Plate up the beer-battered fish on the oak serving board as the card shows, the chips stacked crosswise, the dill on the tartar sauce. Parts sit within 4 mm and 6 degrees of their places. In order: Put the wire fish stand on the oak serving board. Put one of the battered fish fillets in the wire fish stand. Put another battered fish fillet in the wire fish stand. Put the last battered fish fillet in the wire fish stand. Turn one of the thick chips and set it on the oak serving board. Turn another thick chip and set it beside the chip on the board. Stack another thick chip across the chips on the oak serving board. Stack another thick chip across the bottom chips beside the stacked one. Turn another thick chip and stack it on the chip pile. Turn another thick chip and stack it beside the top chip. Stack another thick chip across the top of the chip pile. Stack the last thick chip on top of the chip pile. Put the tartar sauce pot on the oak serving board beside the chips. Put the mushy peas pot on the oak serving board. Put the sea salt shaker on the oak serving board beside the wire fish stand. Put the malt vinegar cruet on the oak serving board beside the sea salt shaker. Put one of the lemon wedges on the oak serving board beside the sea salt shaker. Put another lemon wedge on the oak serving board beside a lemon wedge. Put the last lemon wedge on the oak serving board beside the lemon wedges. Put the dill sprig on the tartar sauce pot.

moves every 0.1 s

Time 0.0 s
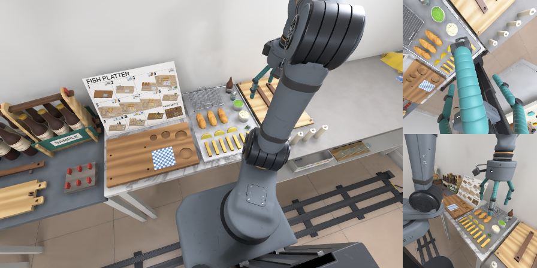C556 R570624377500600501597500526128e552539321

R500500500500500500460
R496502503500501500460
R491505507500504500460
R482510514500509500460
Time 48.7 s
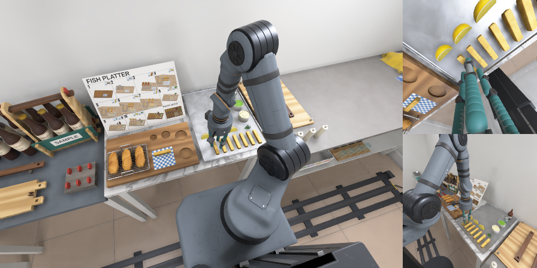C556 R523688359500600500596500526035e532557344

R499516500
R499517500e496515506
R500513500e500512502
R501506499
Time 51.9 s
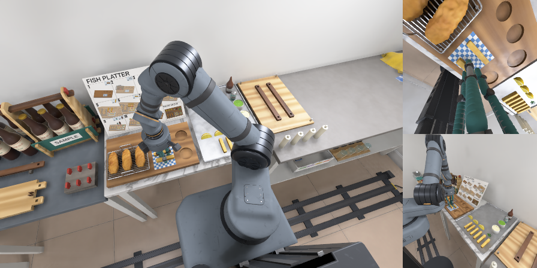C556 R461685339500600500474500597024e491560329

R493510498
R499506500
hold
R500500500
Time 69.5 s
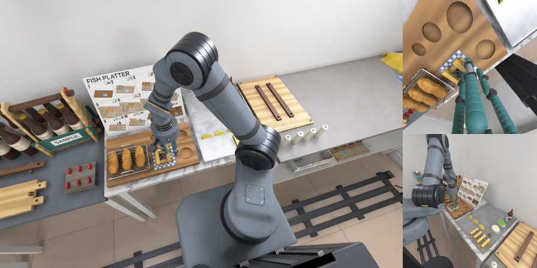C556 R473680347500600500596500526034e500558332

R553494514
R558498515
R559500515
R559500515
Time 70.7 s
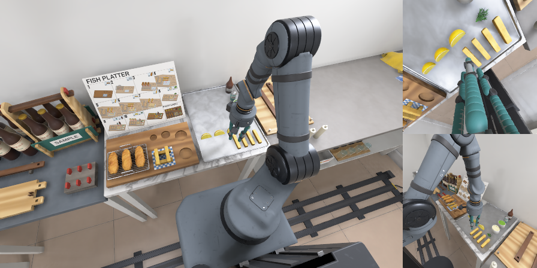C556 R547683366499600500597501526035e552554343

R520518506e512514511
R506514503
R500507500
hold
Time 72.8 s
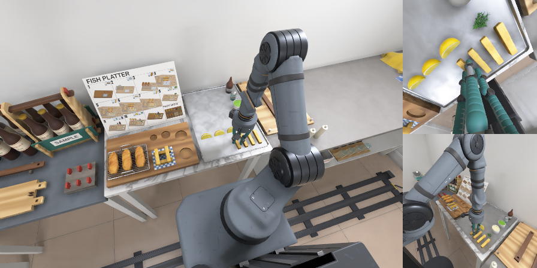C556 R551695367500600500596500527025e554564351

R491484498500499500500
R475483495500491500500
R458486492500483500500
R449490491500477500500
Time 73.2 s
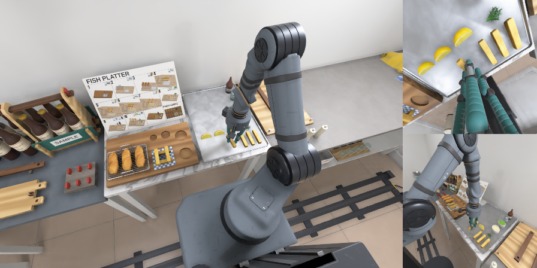C556 R540688365500600501592500539024e546558346

R446492491500473500500
R447492490499472500500
R447492490499471501500
R446492490499471501500
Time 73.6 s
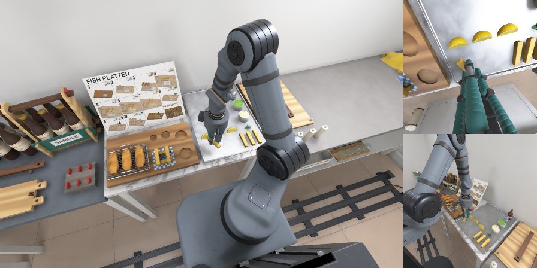C556 R519685362501600500572499570024e530556342

R446492490500472501500
R447492490500472500500
R447493490500472500500
R446493491500472501500
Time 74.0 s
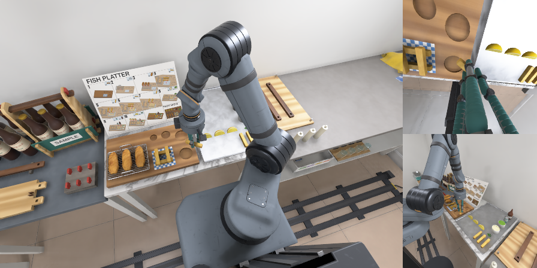C556 R492681357500600500530500595024e514555338

R446492491499472501500
R446492490499472500500e472506491
R447493490500474500500
R451496491500479501500
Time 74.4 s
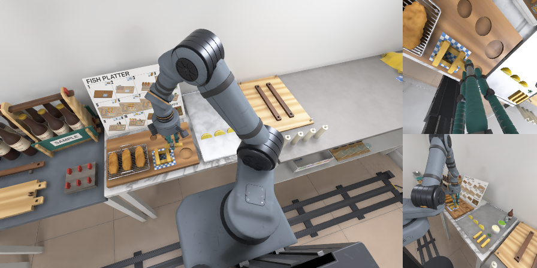C556 R468677352501600499488501599024e501558334

R458499493500485501500
R474505496500492501500
R491509499
R499506500
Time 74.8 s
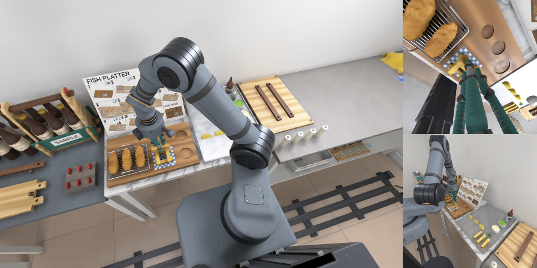C556 R457679350501600499474501596024e492561334

R501502500
hold
hold
hold
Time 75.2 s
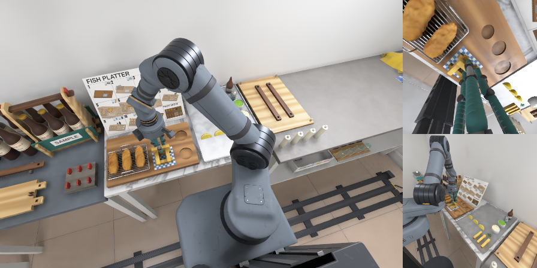C556 R456680351500600499474501597024e492562334

hold
R501504500501500500500
R500507500
R500507500
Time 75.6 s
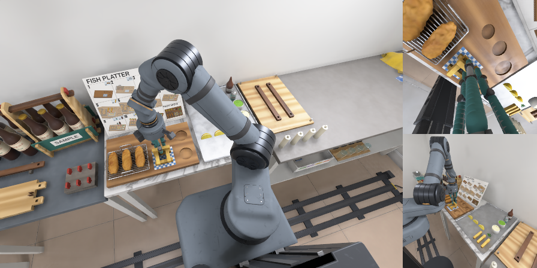C556 R456681351500600500474500597024e491562334

R500505501
R500503500
R500501500
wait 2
R500501500500499500510
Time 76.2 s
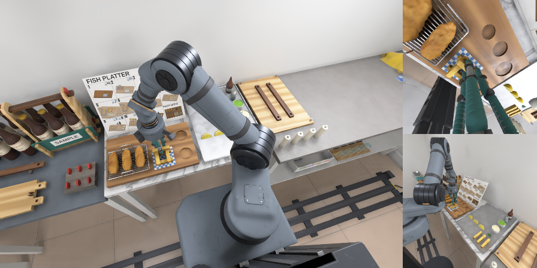C556 R456683351500600500474500597024e491563334

hold
R500501500500500500500
R500500500
hold
hold
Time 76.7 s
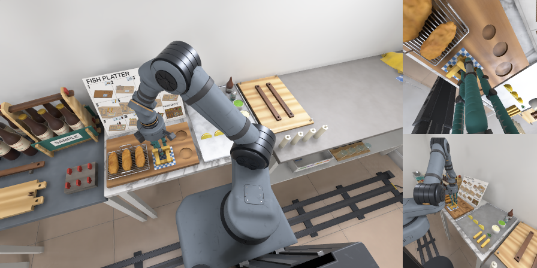C556 R456683351500600500473500596035e490563334

hold
hold
R500491500
R504483501500501500500
R521483504500506500500
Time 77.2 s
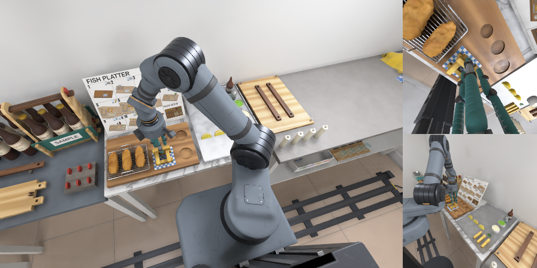C556 R458678351500600500475500597035e493561333

R539488507500513500500
R551494510500519500500
R556498511500524500500
R556500510499527500500
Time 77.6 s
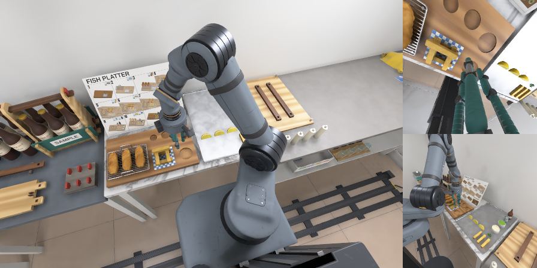C556 R480676355499600501506499600035e508555334

R557500510499527499500
R558500511500527499500
R557500511500527500500
R557500511500527500500
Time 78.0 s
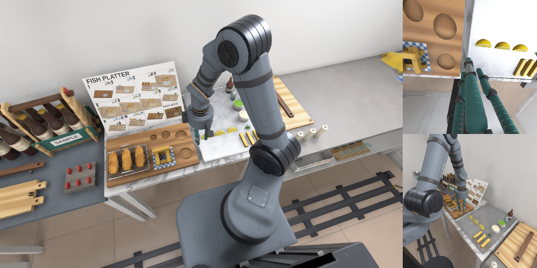C556 R506676360499600500546500589035e525552336

R556500511500527499500
R556500510499527499500
R557500511500527499500
R557500511500527499500
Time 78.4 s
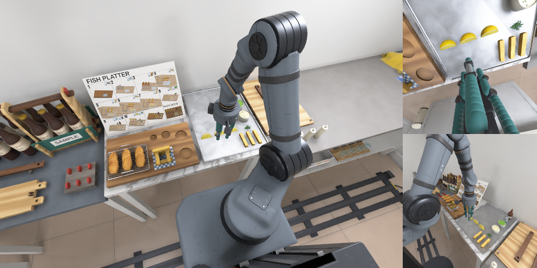C556 R528676364499600500575500566035e542550338

R556501511500527499500
R555504511500526499500
R552510510500524499500e534509505
R540519508500516499500e525515512
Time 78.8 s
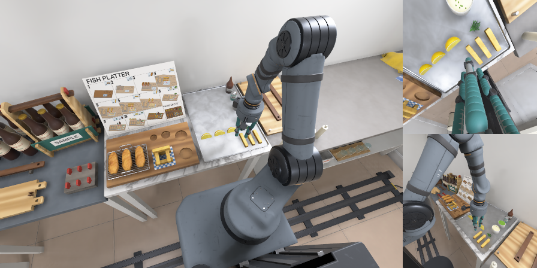C556 R555679368499600499596501529035e558552340

R526526505501506499500
R512523504501501499500
R503515502
R500507500
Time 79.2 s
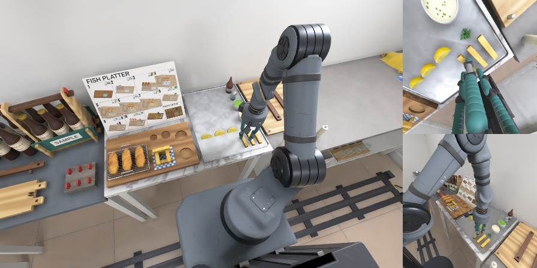C556 R560688369500600500597500526035e562559346

hold
hold
hold
hold
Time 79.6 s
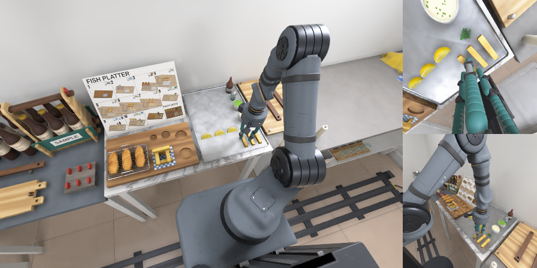C556 R560688369500600500597500526035e562559347

R500508500
R500516500
R500517500500500501500
R500513500
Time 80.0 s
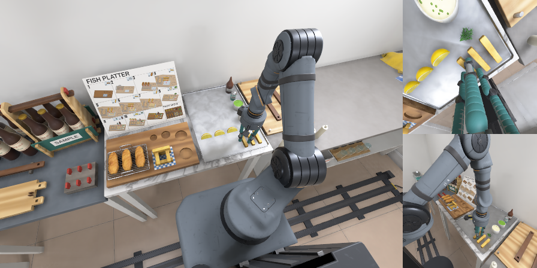C556 R560694369500600500597500526034e562563350

R500507500
hold
hold
R500500500500499500486
hold
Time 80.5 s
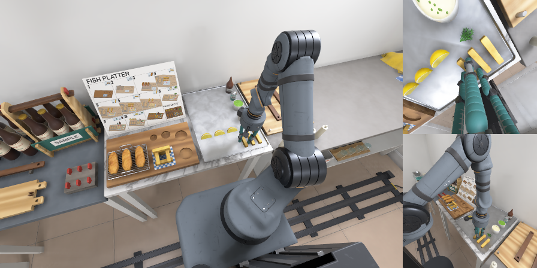C556 R560695369499600500596500527035e562565352

hold
hold
hold
R499499500
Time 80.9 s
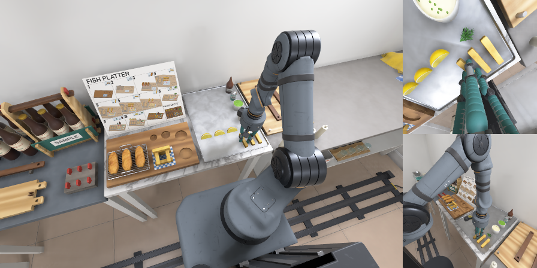C556 R560695369499600500596500527025e562565352

R497492499500501500495
R491484497500499500500
R474483491500491500500
R457486486500483499500
